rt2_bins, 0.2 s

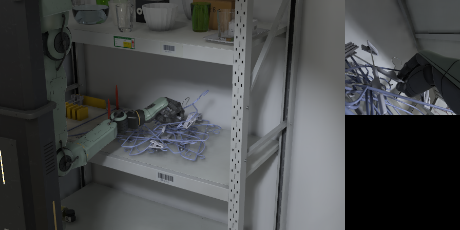R 610 -200 123, 60 -59 -54, 49 -26 83, 2, tips 20 44 148, 31 64 150, 9 66 149, -14 52 67. Base. Camera -1274 -1101 901, 84 41 -35, 44 -90 -1

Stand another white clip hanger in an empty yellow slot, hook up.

0 129 126 130 134 133 135 255 128 128 128 128 128 128 128 128 128 128 128 128 128 128 128
